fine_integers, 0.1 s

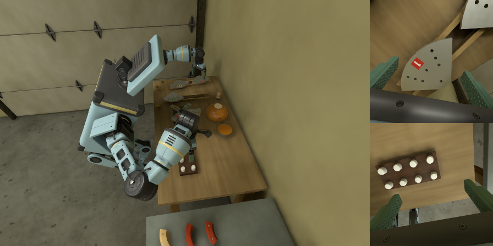R 420 -362 1025, 1 0 -100, 0 -100 0, 110. L 640 471 887, 0 -1 -100, -63 78 -1, 110. Base. Camera 331 -851 1769, 9 66 -74, 99 -14 0
41992,-36199,102527,-31392,8,-118,11000,63953,47134,88744,10519,-29578,154,11000,0,0,0

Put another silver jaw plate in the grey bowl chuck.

41993,-36206,102525,-31391,7,-118,11000,64251,47824,87544,10658,-29560,25,11000,-1,11,-1
